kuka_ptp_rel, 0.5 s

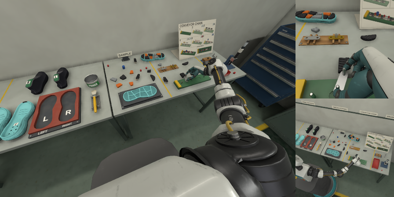R joints 33 50 54 78 -61 -3, 540 -559 45, 20 54 -82, 94 -34 0, 31, tips 15 14 124, 15 76 125, 6 44 72, -10 40 64, -21 39 57. Torso joints 332. Base. Camera 83 -32 601, 53 -21 -82, -35 -94 1

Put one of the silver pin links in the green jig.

PTP_REL {A1 -19.02, A2 7.12, A3 24.70, A4 -13.47, A5 13.71, A6 39.73}
GRIP(15.7)
SET_thumb({thumb_x 0.0, thumb_y 2.8, thumb_z -0.3})
SET_index({index_x 0.7, index_y -1.5, index_z -0.3})
SET_middle({middle_x 0.0, middle_y 0.1, middle_z -4.5})
SET_ring({ring_x 0.1, ring_y 0.1, ring_z -5.0})
SET_little({little_x 0.0, little_y 0.9, little_z -3.8})
